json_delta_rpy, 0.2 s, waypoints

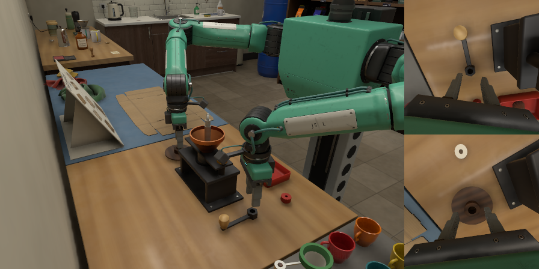R 587 -185 57, -1 1 -100, 40 92 1, 54. L 579 193 70, -3 2 -100, -43 -90 -1, 40. Base. Camera 1009 592 568, -49 -73 -48, -83 55 1

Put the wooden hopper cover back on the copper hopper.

{"right": {"position": {"x": 0.1, "y": 0.0, "z": 0.5}}, "left": {"position": {"x": -1.6, "y": 5.8, "z": -21.0}, "rotation": {"roll": -0.4, "pitch": 0.3, "yaw": 20.9}}, "base": {"forward": 0.4, "left": 0.6, "turn_left": 0.0}}
